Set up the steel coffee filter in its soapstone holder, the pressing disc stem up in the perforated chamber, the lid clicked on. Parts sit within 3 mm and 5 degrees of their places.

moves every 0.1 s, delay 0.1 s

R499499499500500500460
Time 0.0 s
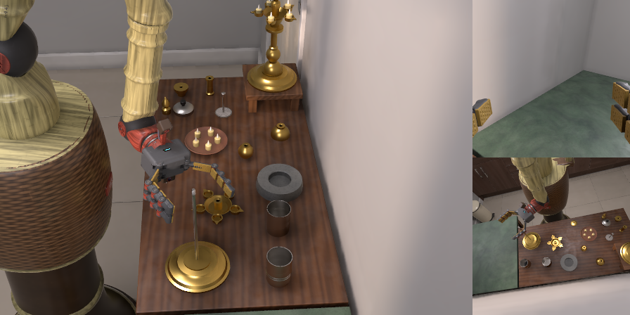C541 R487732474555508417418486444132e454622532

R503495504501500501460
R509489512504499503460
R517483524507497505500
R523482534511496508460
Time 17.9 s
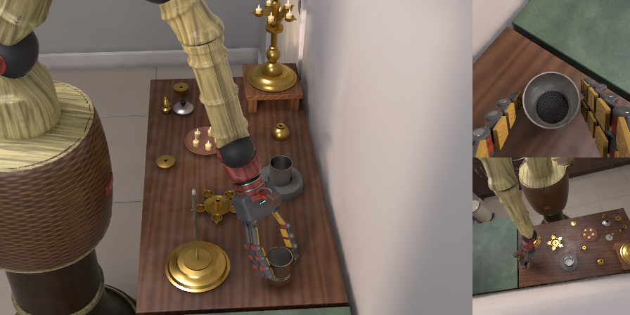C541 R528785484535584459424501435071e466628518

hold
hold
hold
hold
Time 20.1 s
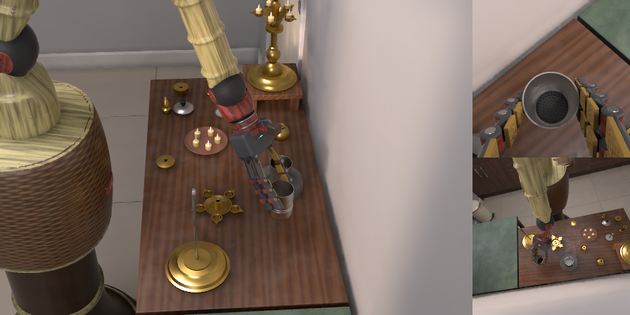C541 R529762519545584469443500418056e455608537

R501488557501488500500
R502489557501488500500
R502490555500489500500
R502494549500492500500
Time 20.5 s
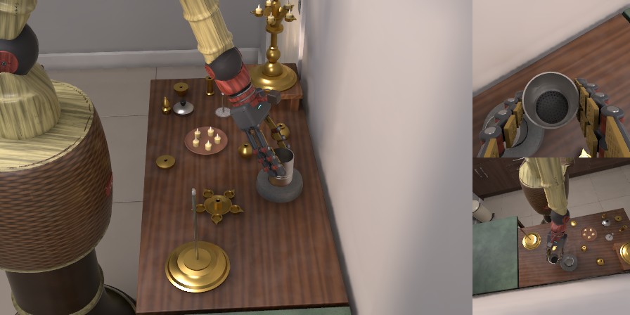C541 R530758542549584477458501409056e451604548

R501498541501494500500
R500504527
R500507515
R499506505
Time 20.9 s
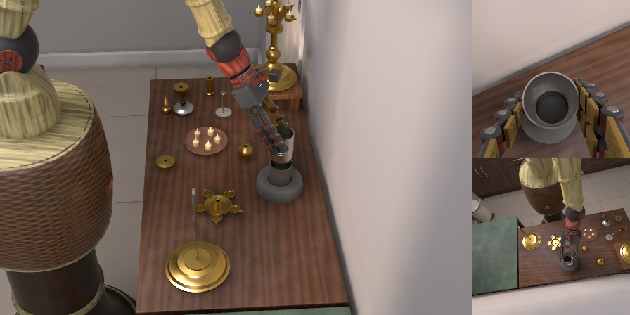C541 R531757560551584482466500406056e451604557

hold
R499498499
hold
hold
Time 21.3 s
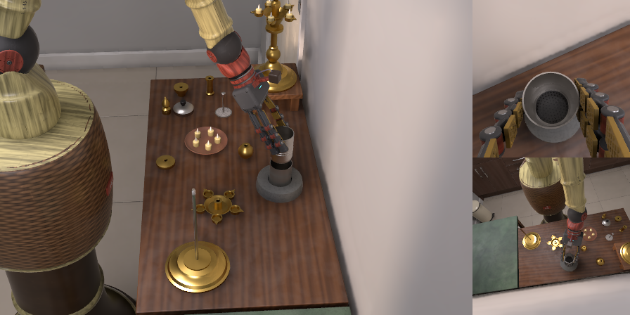C541 R532759562551584482466501406056e452606558

hold
R499498498
hold
R499498498
hold
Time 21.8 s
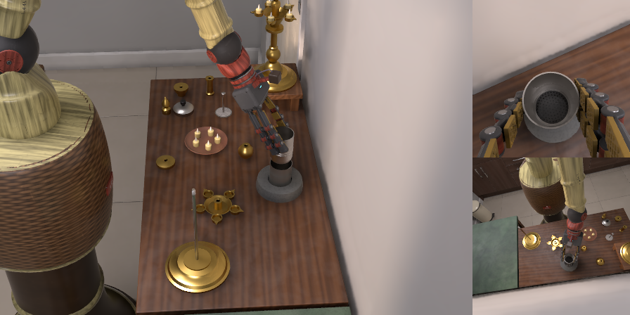C541 R532759561551584482466501406056e452606558

hold
R499502499
R499506499
R499510499
R499510499
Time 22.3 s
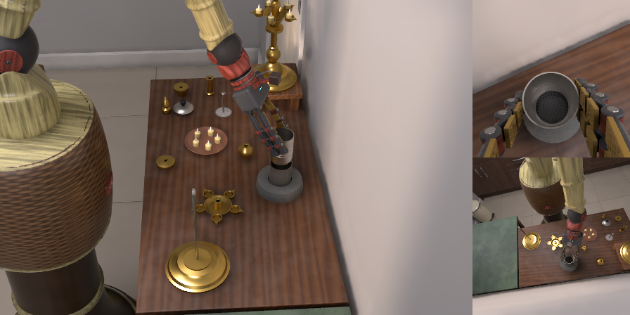C541 R532761561551584482466501406056e453607558

R499508499
R499507499
R499505499
R499503499
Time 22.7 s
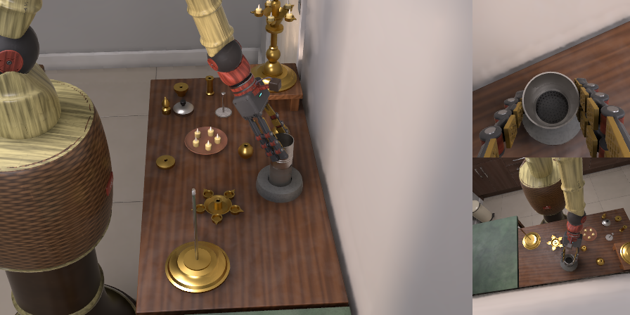C541 R532765561551584482466501406056e454611558

hold
R498499499
hold
hold
R499499499500500500525
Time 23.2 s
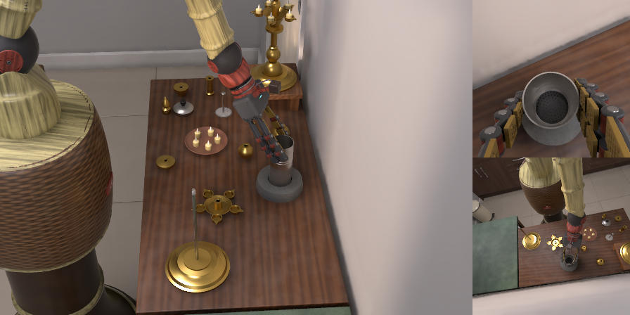C541 R532766561551584482466501406056e455612558

hold
hold
hold
hold
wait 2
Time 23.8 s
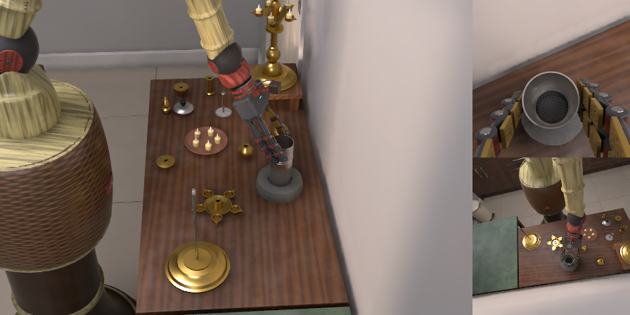C541 R532766561551584482466501406066e455612559

hold
hold
hold
R497486500
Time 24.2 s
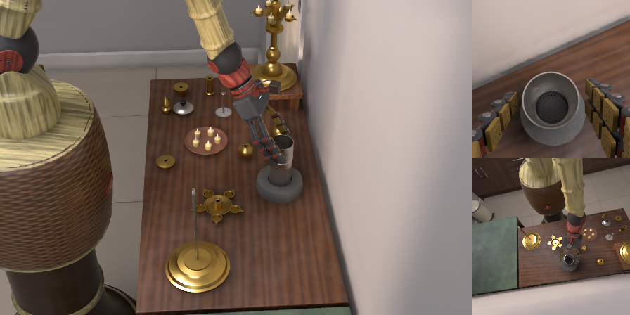C541 R532766561551584482466501406082e455612559

R494474502500500500464
R489465511500498500500
R482467522500496500500
R477474535500493500500
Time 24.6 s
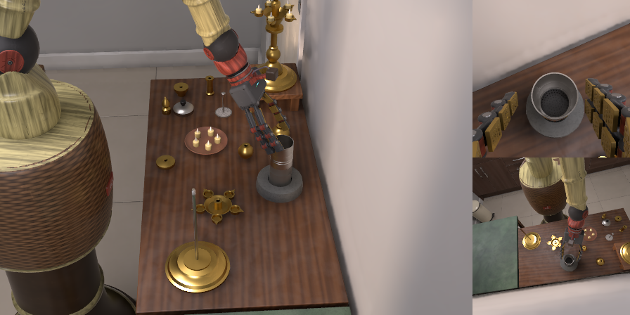C541 R529756564551584483468501405082e450605558

R473484545500491500500
R471494550500490500500
R471499551501489500500
R471504550501488501500
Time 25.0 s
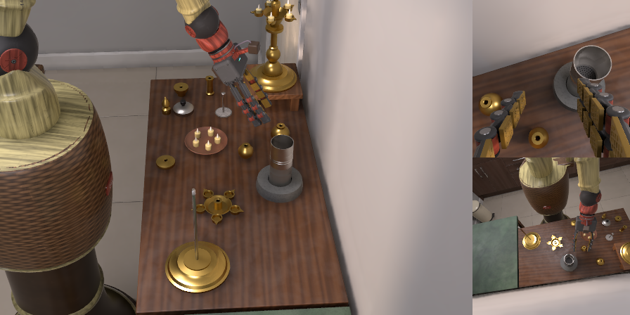C541 R518751583553584489479500402059e441599565

R471505550501487501500
R471507550501487500500
R471507551501487500500
R471509551501487500500
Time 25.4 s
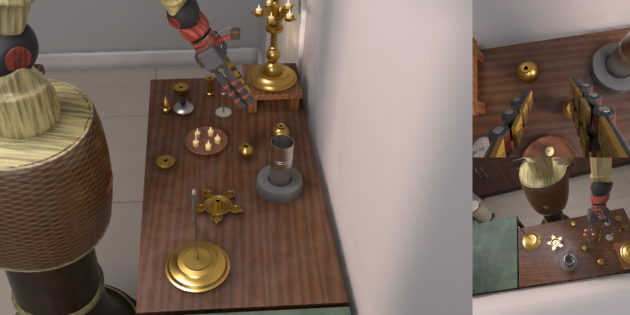C541 R505754607554584500499501400046e433601577

R472509551501487500500
R472512550501487500500
R475513550501488500500
R478518545501490501500
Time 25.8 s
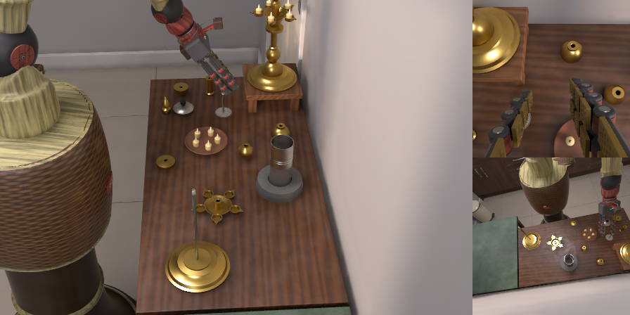C541 R496758626554584508514501401046e429604584

R484522539501492501500
R492523525501495500500
R499520513501497500500
R501511504
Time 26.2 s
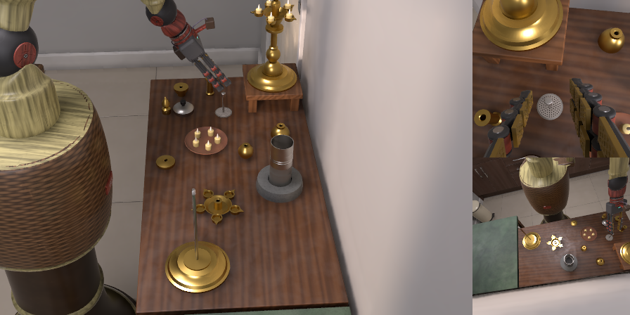C541 R491768640553584513523501403046e428613594

hold
hold
hold
R501507499500500500479
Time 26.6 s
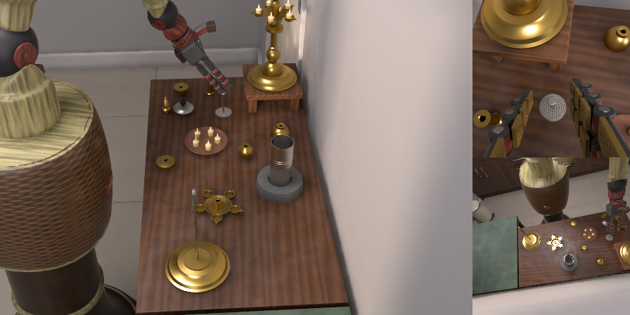C541 R491770640552584514524501403046e429616595

R504514500
R504519500
R503517501
R501513500
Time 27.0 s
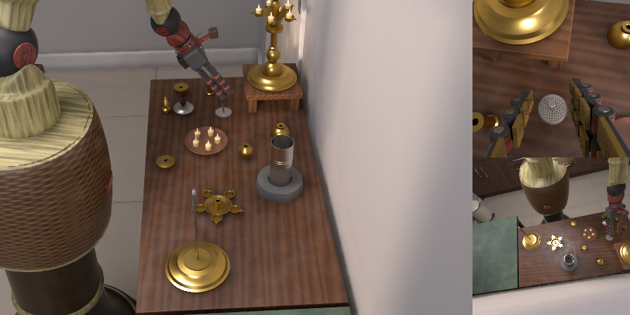C541 R493776641552584514524501403042e431620597

R499509499
R499504499
hold
hold
